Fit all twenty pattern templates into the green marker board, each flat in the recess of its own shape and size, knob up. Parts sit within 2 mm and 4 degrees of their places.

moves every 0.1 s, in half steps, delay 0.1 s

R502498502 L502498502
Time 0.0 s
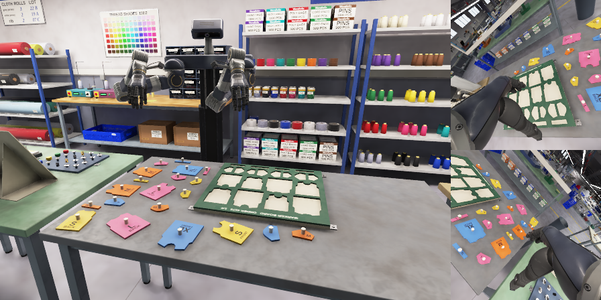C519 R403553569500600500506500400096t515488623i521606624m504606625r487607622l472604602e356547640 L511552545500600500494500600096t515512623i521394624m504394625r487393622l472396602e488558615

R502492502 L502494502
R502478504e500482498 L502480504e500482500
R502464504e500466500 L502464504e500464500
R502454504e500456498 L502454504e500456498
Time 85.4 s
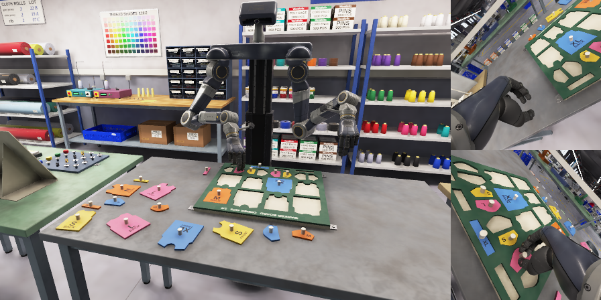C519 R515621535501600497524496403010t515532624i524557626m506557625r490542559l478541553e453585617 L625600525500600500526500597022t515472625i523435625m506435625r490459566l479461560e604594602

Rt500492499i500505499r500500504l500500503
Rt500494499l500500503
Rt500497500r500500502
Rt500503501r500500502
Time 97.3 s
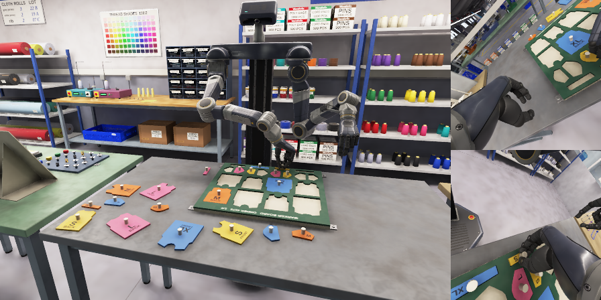C519 R565620537496600494592506538003t515535625i524555625m506552626r490542558l479541553e479560567 L625600525500600500526500597022t515472625i523435625m506435625r490459566l479461560e604594602

R494502500507500494500t501505499i499497499m500498499
R494502502t500502500i500499500m500499500
R496500501t500499500i500501500m500501500
Rt500497500i500502500m500502500
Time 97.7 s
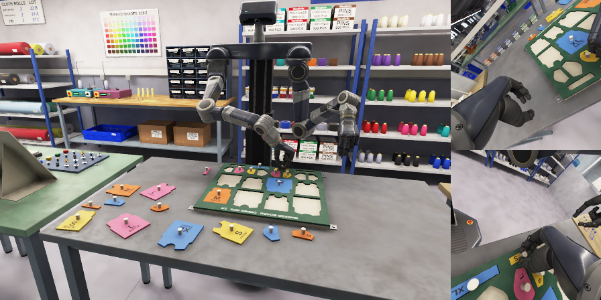C519 R564621536500600498592501539004t515535625i524556626m506553626r490542558l479541553e479562568 L625600525500600500526500597022t515472625i523435625m506435625r490459566l479461560e604594602

Rt500496500i500503500m500503500
Rt500495500i500504500m500504500
Rt500494499i500509499m500513499r500500502l500499502
Rt500496500i500509500m500514499
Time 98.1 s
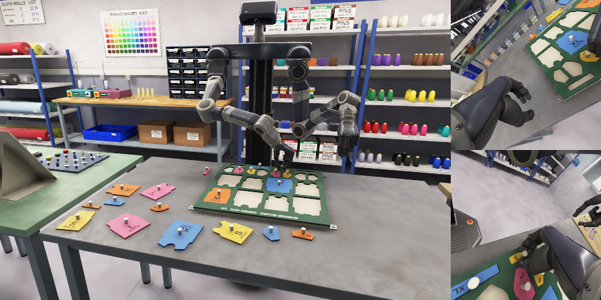C519 R564621536499600498592501539012t515531625i524560625m506557626r490542558l479541553e479562568 L625600525500600500526500597022t515472625i523435625m506435625r490459566l479461560e604594602

Rt500498500i499506500m500509499r500497504l501498503
Ri499501500m500501500r500498504l501498503
Ri499499500
Rm500498500r500500502l500500502
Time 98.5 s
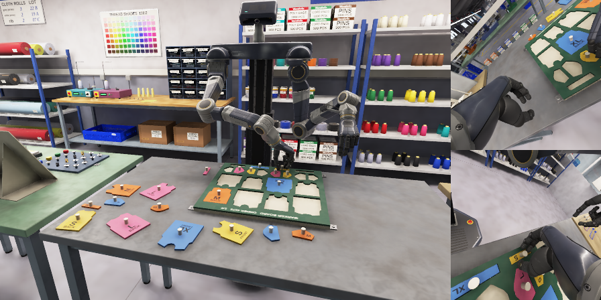C519 R564621536499600498592501539024t515528625i524567625m506567625r490540563l479539557e479562568 L625600525500600500526500597022t515472625i523435625m506435625r490459566l479461560e604594602

Ri500499500r500500502
Rl500500501
Rl500500501
R499496502t500497499i500503500m500503500r500501501l500500501
R499478502
R495456503500502500500t500497500 L496498501
R477448506500510500500 L478500496500502500500
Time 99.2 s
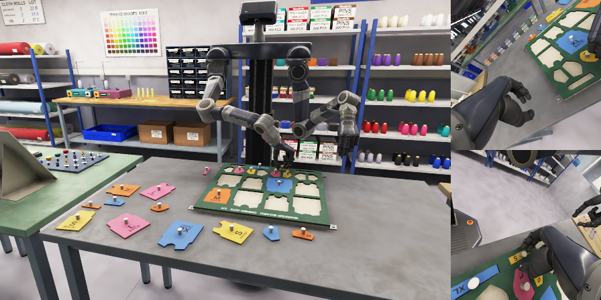C519 R564619536499600498592501539027t515526624i523568625m506568625r490540566l479539559e479561568 L625600525500600500526500597022t515472625i523435625m506435625r490459566l479461560e604594602

R453452509500520500500e439496512 L458502489500504500500
R421468513500532500500e410508535 L435502482500506500500
R395484518500544500500t500504500i500497500m500497500e393522562 L417504475498508501500
R383490521502550499500t500505499i500499500m500499500e394526584 L399506469498508501500
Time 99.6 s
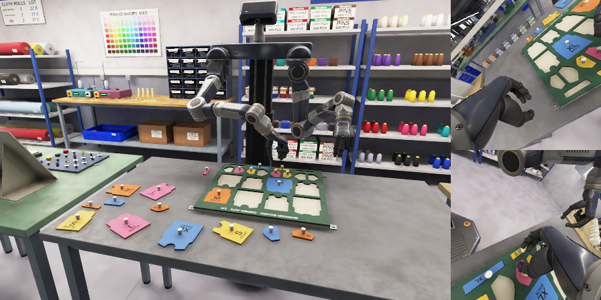C519 R554610537499600498597502524029t515525624i523568625m506569625r490540566l479539559e465561571 L617600522500600500529500596022t515472625i523435625m506435625r490459566l479461560e602595602

R383490521502550499500t500503500i500498500m500498500e407524593 L385506467500510500500
R385492521500550500500t500503500e421522600 L381508468500510500500
R387492520500550500500t501505499i500497499m500498499r500500497l501501498e434520607 L382510470498510501500
R387490518502548501500t500501500i500499500m500499500r499500500l501500500e449514609 L379508473498510501500
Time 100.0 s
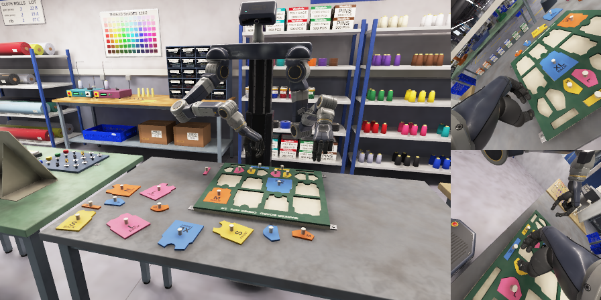C519 R528607542500600498599500485023t515529624i523566625m506567625r490540566l479539559e444567593 L592602515500600501536499593022t515472625i523435625m506435625r490459566l479461560e601595601

R385492519502548501500t500498500r500500501l500500501e461510610 L378508477498512501500
R383494519501550502500e472508609 L379510483498512501500
R383492519501550502500e481506607 L378510487500512500500
R385490519502550499500e492502600 L377510496500512500500
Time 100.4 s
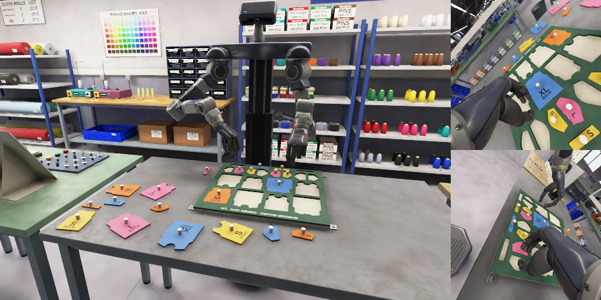C519 R502605546499600498586500449022t515529624i523565625m506566625r490540566l479539560e435570619 L565605509500600500544500590022t515472625i523435625m506435625r490459566l479461560e606593592

R385492519502550499500e500498591 L377510504499512502500
R385492519501550502500 L379510514499512502500
R385490519501550502500 L380510522499512502500
R385490519502548499500 L383510534499512502500
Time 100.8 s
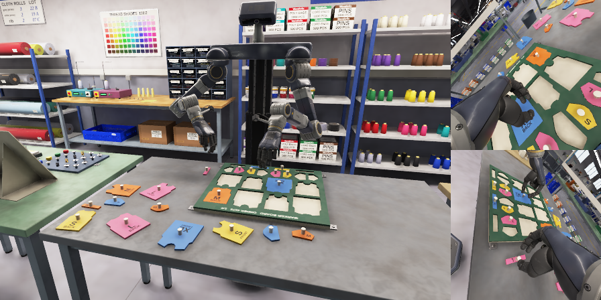C519 R476603550499600499560500420022t515528624i523565625m506566625r490540566l478539560e435570641 L537607510500600500552500585022t515472625i523435625m506435625r490459566l479461560e606589576

R385492519500548500500 L387510543501512502500
R387492518501550502500 L391510550500512500500e453480457
R387490518501550502500 L393510558498514501500e448480462
R387490518500550500500 L395510566499514502500e442482470
